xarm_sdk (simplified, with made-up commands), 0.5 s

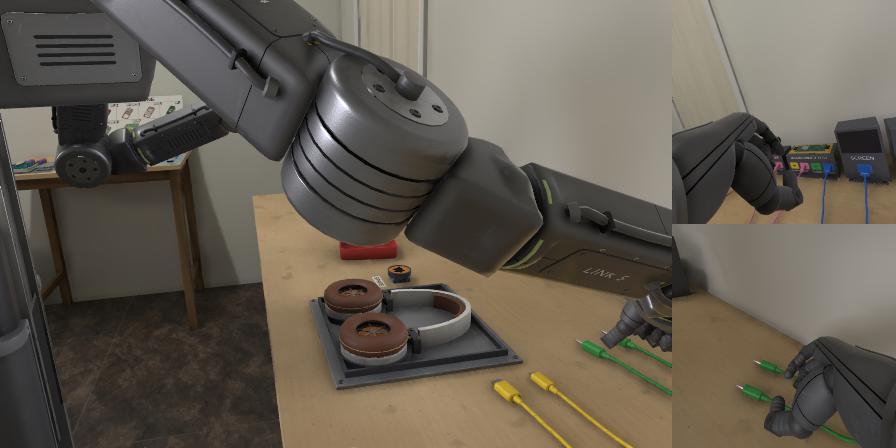R 568 -359 37, -3 51 -86, 100 4 0, 14, tips 14 21 90, 14 58 92, 5 37 62, -8 34 55, -18 33 50. L 478 265 207, 62 -24 -74, -76 -42 -50, 12, tips 14 -22 91, 14 -56 92, 6 -36 62, -8 -34 55, -18 -32 50. Base. Camera 60 -696 343, 39 87 -29, 91 -42 -4
right.set_servo_cartesian([568.3, -358.7, 37.2, -179.7, -30.8, 92.4])
right.set_gripper_position(145)
right.move_thumb(14.0, 20.9, 90.4)
right.move_index(14.1, 57.8, 91.9)
right.move_middle(5.5, 36.7, 62.3)
right.move_ring(-8.2, 33.7, 55.4)
right.move_little(-18.0, 32.8, 50.3)
left.set_servo_cartesian([477.9, 265.3, 206.9, -146.0, -26.1, -77.6])
left.set_gripper_position(124)
left.move_thumb(14.1, -22.1, 90.8)
left.move_index(14.4, -56.5, 91.7)
left.move_middle(5.7, -36.5, 62.0)
left.move_ring(-8.0, -33.7, 55.3)
left.move_little(-18.0, -32.4, 50.3)
base.move(0.0, 0.0, 0.0)

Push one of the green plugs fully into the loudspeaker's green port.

right.set_servo_cartesian([567.4, -327.1, 3.6, -179.6, -30.9, 91.8])
right.move_thumb(14.1, 20.7, 90.4)
right.move_index(14.0, 57.9, 92.0)
right.move_middle(5.4, 36.7, 62.4)
right.move_little(-17.8, 32.8, 50.4)
left.set_servo_cartesian([477.9, 265.5, 206.9, -146.0, -26.2, -77.6])
left.move_thumb(14.1, -22.6, 90.6)
left.move_index(14.6, -56.7, 91.5)
left.move_middle(5.7, -36.5, 61.5)
left.move_little(-17.8, -32.5, 49.9)
base.move(0.1, 0.2, 0.0)
